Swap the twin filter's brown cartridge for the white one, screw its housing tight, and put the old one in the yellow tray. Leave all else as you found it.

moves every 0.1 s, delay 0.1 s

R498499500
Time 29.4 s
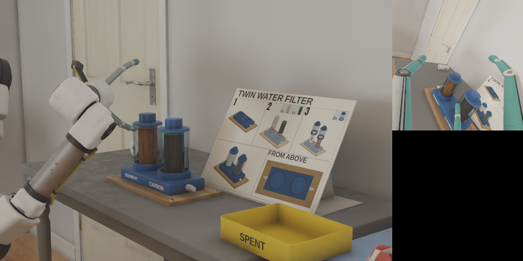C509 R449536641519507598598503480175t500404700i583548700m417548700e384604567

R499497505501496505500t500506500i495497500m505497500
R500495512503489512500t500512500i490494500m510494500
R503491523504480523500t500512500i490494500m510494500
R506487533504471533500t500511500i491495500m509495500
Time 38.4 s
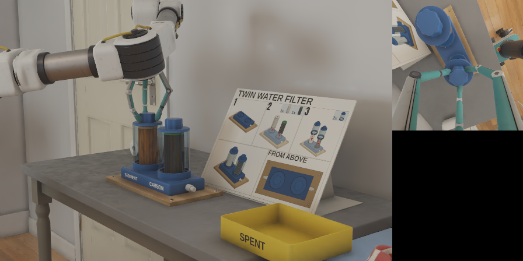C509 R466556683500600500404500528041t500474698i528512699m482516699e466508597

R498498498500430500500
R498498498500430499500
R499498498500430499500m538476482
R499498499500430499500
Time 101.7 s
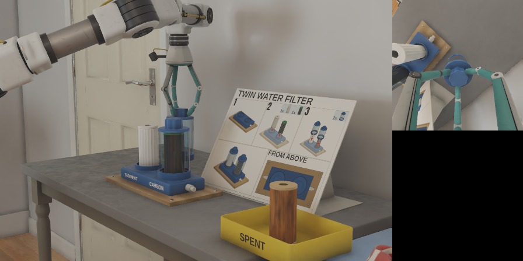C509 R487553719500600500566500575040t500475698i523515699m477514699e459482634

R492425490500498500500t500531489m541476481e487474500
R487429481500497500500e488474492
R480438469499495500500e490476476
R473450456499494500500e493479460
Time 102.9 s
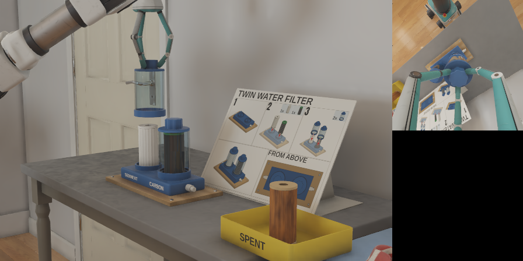C509 R467520684500600501551499586040t500475698i524515699m477514699e454471599

hold
hold
hold
hold
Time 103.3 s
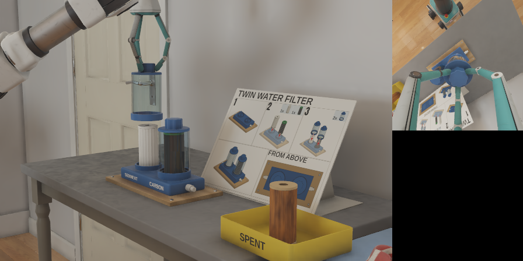C509 R465521682500600500551500586040t500475698i524515699m477514699e454472597

R498513499501499499500t500530490i459473480m541477481
R498529498503499499500
R498547498e508522483
R498557498e509525484
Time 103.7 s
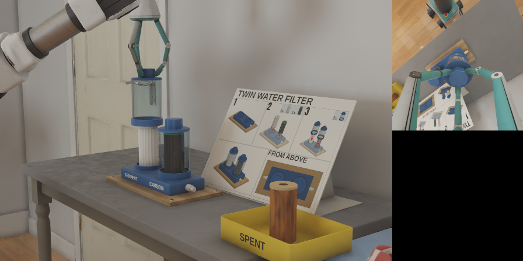C509 R465527682501600502550498586040t500475698i524515699m477515699e455474596

R498560499e509524489
R498558500e509524492
R498544500
R498531500
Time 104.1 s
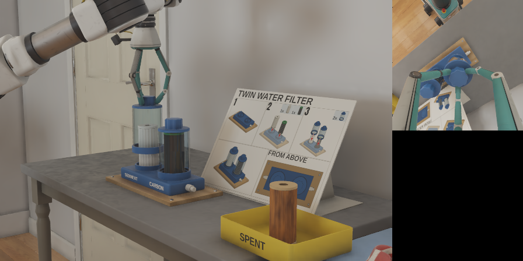C509 R466547682501600502550498586040t500475698i524515699m478515699e457481592

R498519500
R498513500
hold
R498503500
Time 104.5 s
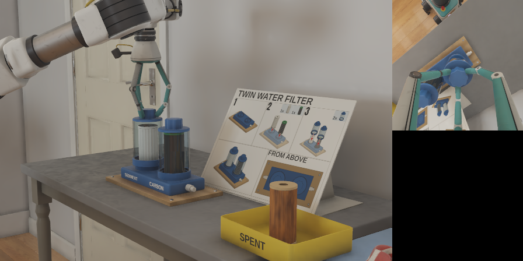C509 R465554682501600503550498587040t500475698i524514699m478515699e459485591

hold
hold
R498499501500508500500
R498499502500517500500
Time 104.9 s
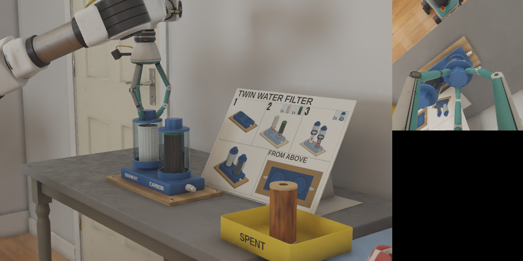C509 R465554682501600503550497586040t500475698i524514699m478515699e459485591

R498499502500530500500i458475480m540476481e498495501
R498499502500540500500
R498499502500552499500
R498499502500562499500e497492501
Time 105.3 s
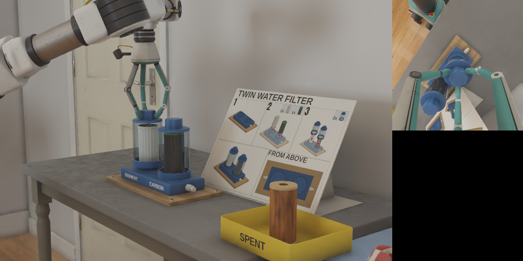C509 R465554682501600502581498559040t500475698i524514699m478514699e458483592

R499500502500568499500i457475479
R499500502500571500500
R499499502500571500500e501500503
R500499501500571500500
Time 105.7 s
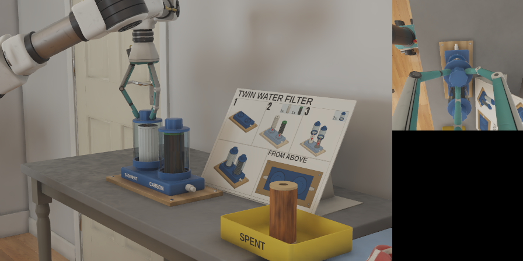C509 R465555682503600500600498496040t500475698i524514699m477514699e457481593

R500500501500571500500
R500500501500572499500e502503503
R500499501500572499500
R500500500500572500500
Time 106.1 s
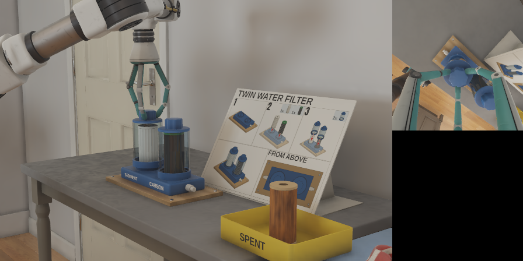C509 R465555682502600499567498426040t500475698i524514699m477514699e458481594

R500499500500571500500e502504501
R500500500500571500500
R500500499499571500500
R499500499499571500500e501502500
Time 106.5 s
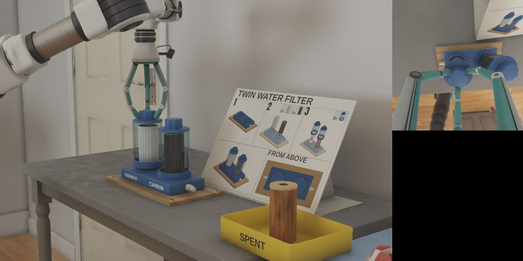C509 R465555682500600498493498400040t500475698i524514699m478514699e458481595

R499500499499571500500
R499500499500571500500
R499499499500571500500e501505496
R498499499500571500500
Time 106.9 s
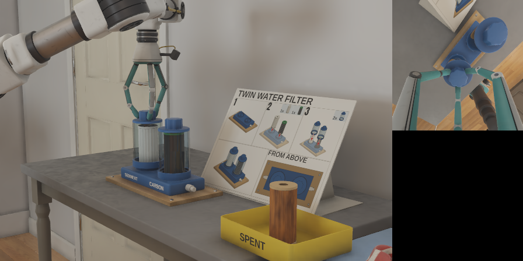C509 R466555682498600498423497436040t500475698i524514699m478514699e458481595

R498500499500570500500
R497500499500570500500t501530491i457476479m540475480
R497499499500571500500e502507495
R497500499500571500500
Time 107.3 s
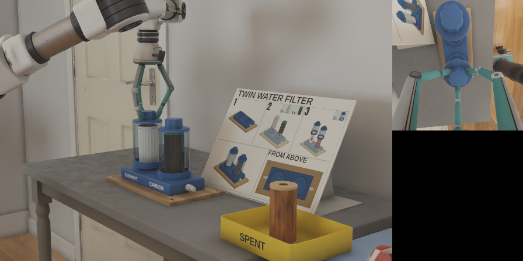C509 R466555682497600500400497510040t500474699i524514699m477514699e458481594

R498500499500571501500
R497500500500571501500
R497500500500571501500e501505497
R497499500500567500500m541477480
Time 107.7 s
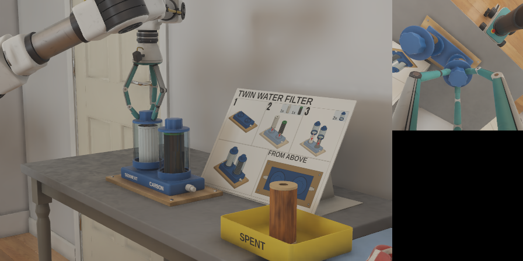C509 R466555682498600502446497584040t500474699i523514699m477513699e458482592

R498499500500549500500
hold
R498499501
hold
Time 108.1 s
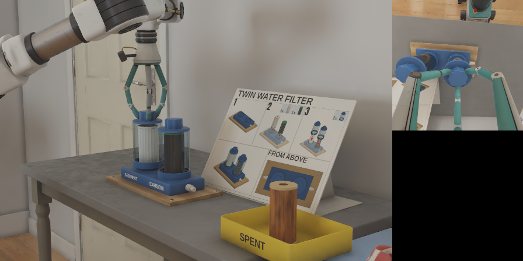C509 R466555682499600502485498599040t500474699i523514699m477513699e458482592

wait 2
R498499501500499500500t500516496i478487492m522488493
R498499501500498500500t500501500i500500501m500500501
R498498501500497500500t500499500i501500500m499500500
R498498500501496500500t500499500i501501500m499501500
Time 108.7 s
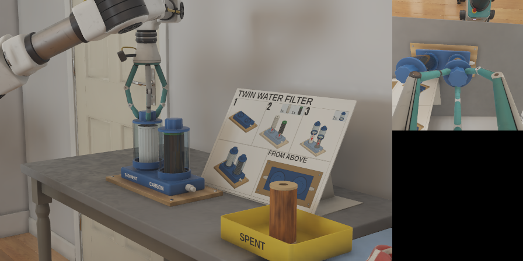C509 R466555682499600502485498599042t500473699i524514699m476514699e458482592

R498498500501493500500t500499499i501501499m499501499
R498498500500489500500t500498500i502501500m499502500
R498498500500480500500t500495500i504502500m496503500
R499499501500469500500t500495500i504502500
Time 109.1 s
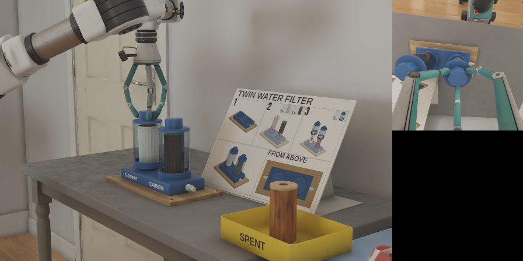C509 R465555682499600503478497597047t500470699i526516699m474515699e458482592

R499499500500455500500t500496500e503507500
R499499500500443500500
R499499500500436500500i501500500
R499499501500433500500e504507504
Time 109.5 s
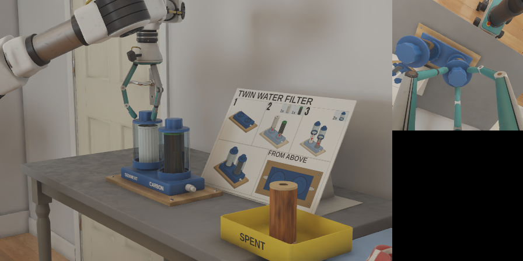C509 R465555682498600502438497579056t500465699i530518699m470517699e459484592

R499499501500432500500
R498498501500431500500
R498499501500431500500
R498499500500431499500e504509502
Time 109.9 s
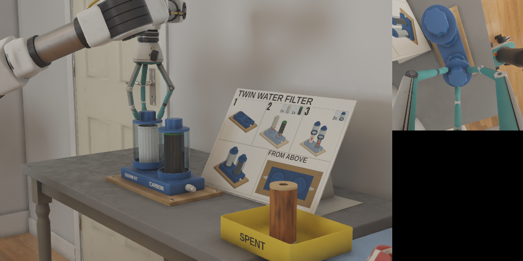C509 R465555682497600500401497514056t500465699i530517699m470517699e460486594

R498499500500431500500
R498498500500431500500e503507501
R498499500500431500500
R499499501500431500500e502505500
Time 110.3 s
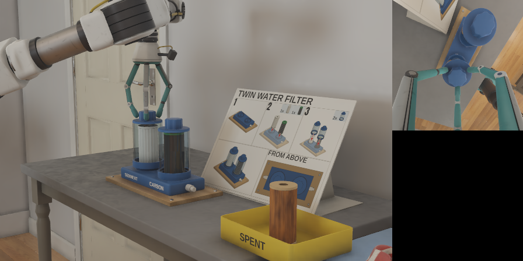C509 R465555682498600498420497440056t500465699i530517699m470517699e461489595

R498499500500431500500
R498499500500431500500
R498499500500431500500
R498498500501431500500e502509498
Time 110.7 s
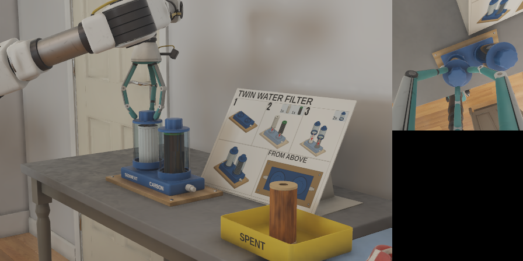C509 R465555682500600497495497400056t500465699i530517699m470517699e462491596

R498499500500431500500
R498499500500431500500e501506496
R498499500500431500500
R498499500500431500500
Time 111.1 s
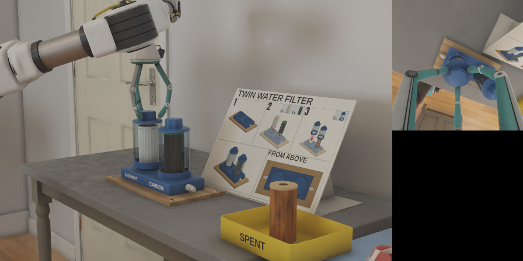C509 R465555682502600498559497419056t500465699i530517699m470517699e463493595

R498499499500431500500e501509494
R499499500500435500500
R499498500500453500500
R498498500500474500500
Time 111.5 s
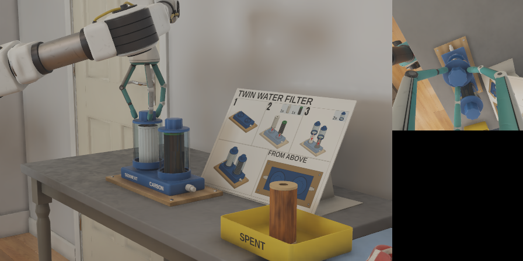C509 R465555682503600500599497484056t500465699i530517699m470517699e463495594

hold
hold
hold
hold
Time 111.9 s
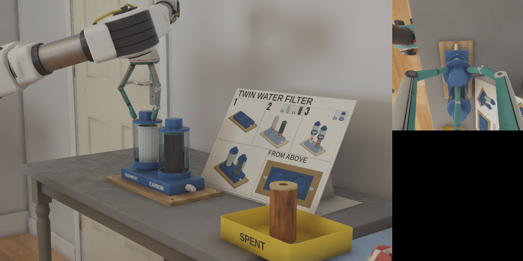C509 R465555682503600501600497506056t500465699i530517699m470517699e463496594

R499499500500501500500t500504500i496498500m504498500
R499499501500502500500
R499499501500503500500i496498500m504498500
R498499501500505500500t500504500i496498500m504498500
R498498500500507500500i496498500m504498500
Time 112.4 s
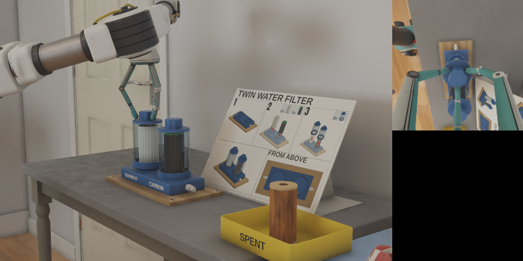C509 R465555682503600501600497504048t500469699i526515699m474515699e463496594

R498498500500511500500t500504500i496498500m499500500
R498498500500520500500t500504499i493496498m507495498
R498499500500531500500t500517495i477487492m522486492e499497500
R499499500500545499500t500528490i463480484m537477484
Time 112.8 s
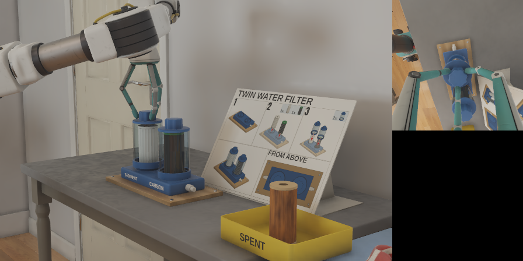C509 R465555682502600500599498489043t500472699i525513699m476515699e463496594

R499499500500557499500t500531489i458478481m540475481
R499499501500565499500m538475482e498492502
R499498501500568500500i458479482m538474482
R499498500500569500500
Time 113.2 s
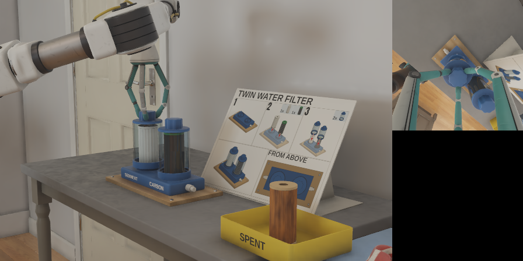C509 R465555682502600498574497432040t500474698i524513699m478515699e463494595

R499499500500569500500
R499499500500570500500e498495498
R499498500500570500500
R499498500500570500500i458480482m538474482
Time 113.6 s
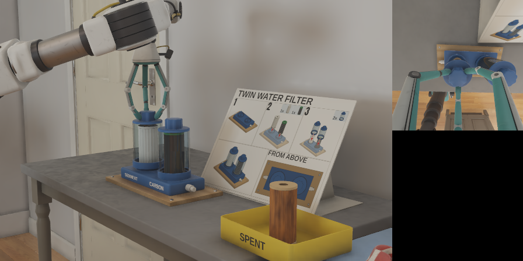C509 R465555682500600497505497400040t500474698i523513699m478515699e462492596

R499499500500570500500
R498499500500569500500e497494496
R498499499500569500500
R498498499499569500500
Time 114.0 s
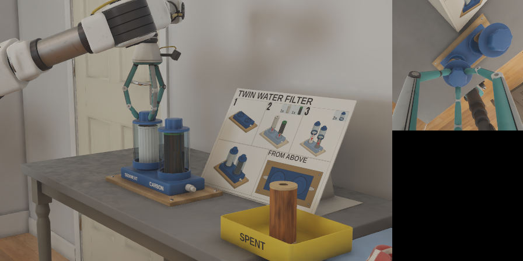C509 R466555682498600498433497426040t500474698i523513699m477515699e462490595

R498499500499570500500
R498499500499570500500e497495495
R498499500500570499500
R498498500500570499500
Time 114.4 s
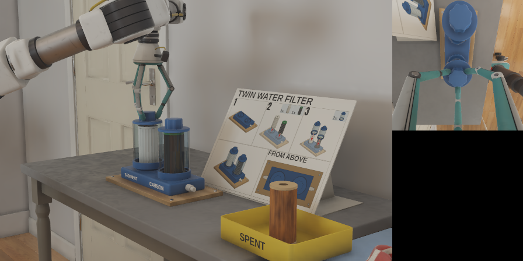C509 R466555682497600499400497495040t500474698i523513699m477515699e461488594

R498499500500570500500
R498499500500570500500e496494494
R498499500500569500500i458481481m538473482
R498498500500569500500
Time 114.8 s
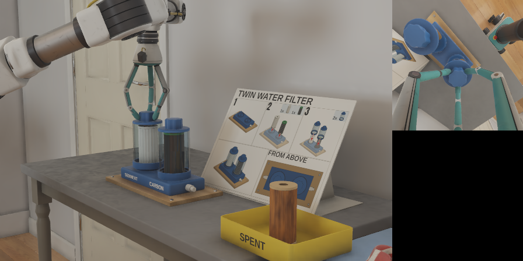C509 R465555682498600502426497567040t500474698i523513699m477515699e459486593

R498499501500566500500e495491496
R498498501500548500500
R498498501500527500500
hold
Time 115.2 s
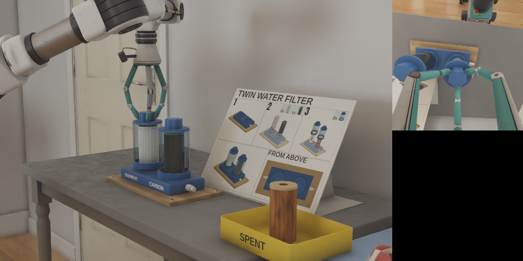C509 R465555682499600503483497599040t500474698i522514699m476514699e458482592

Ri459480482m539475482
hold
hold
R499498500500499500500t500515496i479490493m521487493
R499498500500498500500t500501500i500500501m500500501
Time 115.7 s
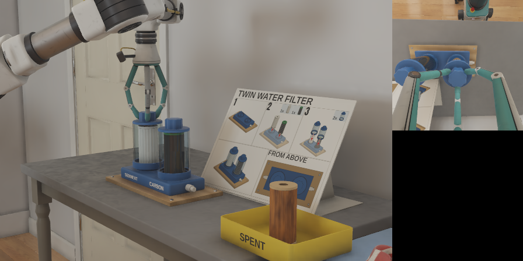C509 R465555682499600503488497599041t500473698i522514699m476514699e457482592

R499498500500497500500t500499500i501500500m499500500
R499499500500495500500t500499500i501501500m499501500
R499499501500493500500t500499499i501501499m499501499
R499499501500489500500t500498500i501501500m498501500
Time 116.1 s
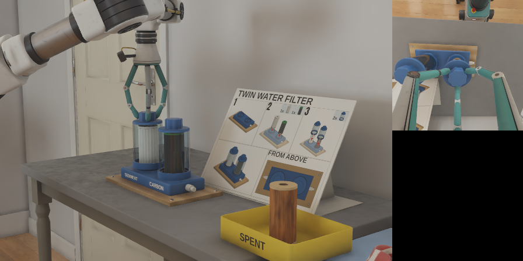C509 R465555682499600503485497599046t500471698i525515699m474515699e457482591

R499499500500480500500t500496500i503501500m497502500
R498499500500469500500i502501500
R498499500500455499500i503501500m498501500
R498499500500443499500t500499501i503501500
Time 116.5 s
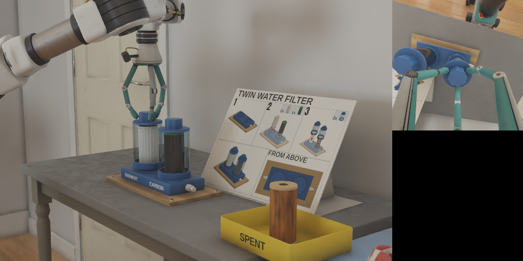C509 R465555682498600502455497589053t500467698i527517699m471516699e458484592

R499498501500436500500t500499501m499501500e504508503
R499499501500432500500t500499501
R499499501500431500500
R498499500500431500500
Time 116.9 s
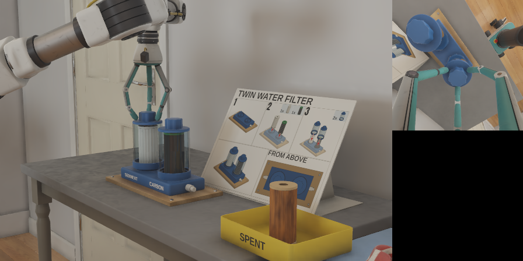C509 R465555682497600501410497544055t500466699i529517699m470517699e459486593

R498499500500431500500e504507505
R498498500500431500500
R498498501500430499500
R498498501500430499500e503507501
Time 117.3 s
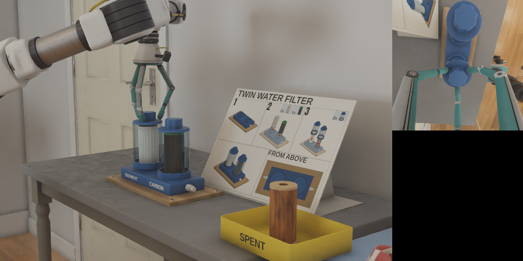C509 R465555682497600498409497459056t500466699i530517699m470517699e461488595

R498499500500430500500
R498499500500431500500
R498499500500431500500e502506500
R498499500500431500500
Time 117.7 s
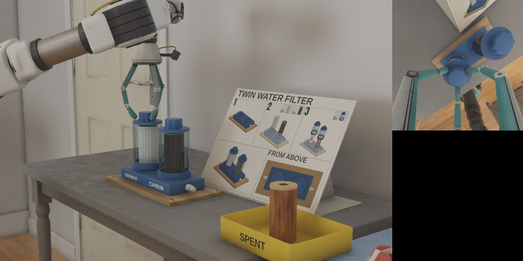C509 R465555682499600497465497406056t500466699i530517699m470517699e462491596

R498498500500430500500
R498499500500430500500e502508497
R498499500500431500500
R499499500500431500500
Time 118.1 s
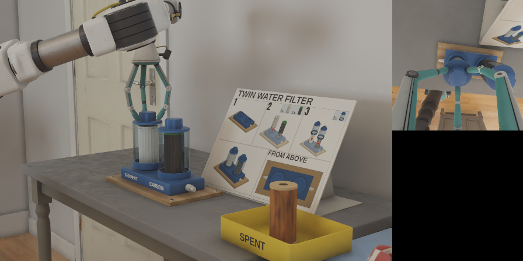C509 R465555682501600497533497405056t500466699i530517699m470517699e462492596

R498498500500431500500e501507494
R498499500500430500500
R498499500500430500500
R498499500500434500500
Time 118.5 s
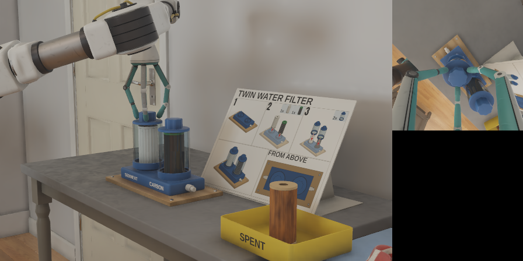C509 R465555682503600499590497456056t500466699i530517699m470517699e463494595

R499499500500453500500
R499499500500474500500
hold
R498498500500497500500
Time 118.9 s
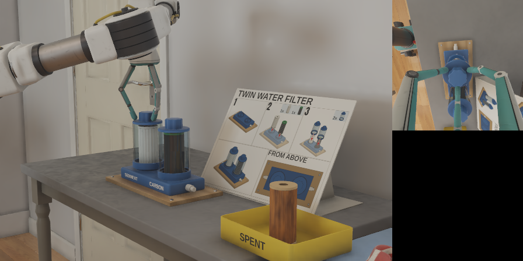C509 R465555682503600501600497505056t500466699i530517699m470517699e463496594

hold
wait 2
R499499500500501500500t500505500i496498500m504498500e499499497
R499499500500502500500e499498499
R499499500500504500500t500505500i496498500m504498500
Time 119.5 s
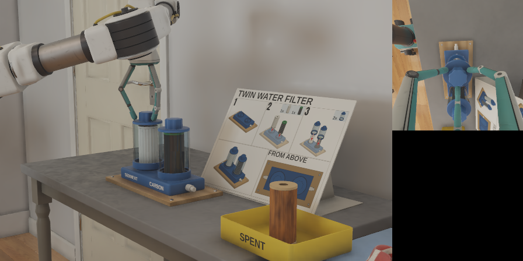C509 R465555682503600501600497506054t500467699i529517699m471517699e463496594

R498498501500505500500t500505500i497498500m504498500
R498499500500507500500i497497500m504498500
R498499501500511500500t500499500i496497500m503497500
R499499500500520500500t500511497i486492496m513491496
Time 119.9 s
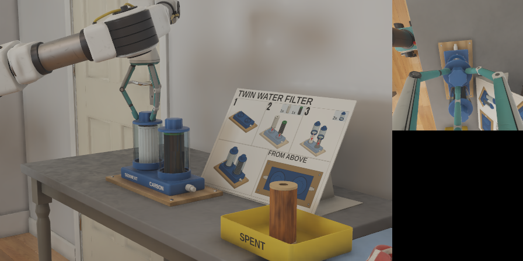C509 R465555682502600501600498501045t500472700i525515699m475515699e463495594

R499499501500531499500t500524492i471484489m528482489
R498499500500545499500t500535487i459479481m540475481e499497501
R498499501500557499500i460480482m539476482
R499499500500564500500t500532489m538474482e498493501
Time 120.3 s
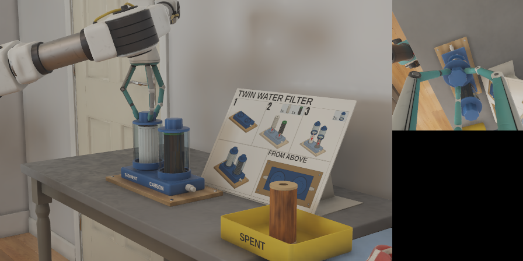C509 R465555682503600500596497471041t500473698i524512699m477515699e463495594

R500498500500568500500i459480482
R499498500500569500500
R499499500500570500500
R499499499500570500500e498495499
